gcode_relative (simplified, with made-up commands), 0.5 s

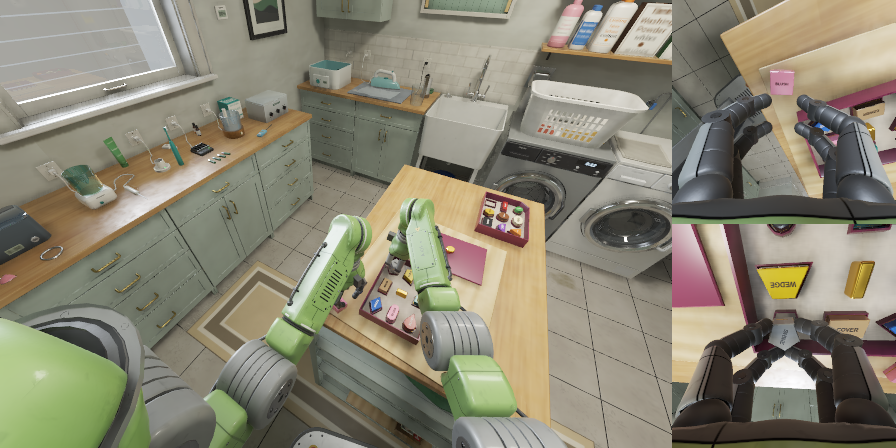R 638 -32 64, 11 6 -99, -96 28 -9, 22, tips 19 -19 147, 18 19 147, -18 7 147, -18 -6 147. L 456 101 103, 0 0 -100, 79 -61 0, 27, tips 18 21 147, 18 -22 146, -18 -22 146, -18 21 146. Base. Head 15 45. Camera 96 39 746, 69 17 -70, 26 -97 1

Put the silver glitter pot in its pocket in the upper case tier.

T1 G91 G1 X-0.1 Y0.9 Z-10.2 A0.0 B-0.1 C-0.5 S6.6
T2 G91 G1 X0.0 Y0.0 Z0.0 A0.0 B0.0 C0.0 S26.9
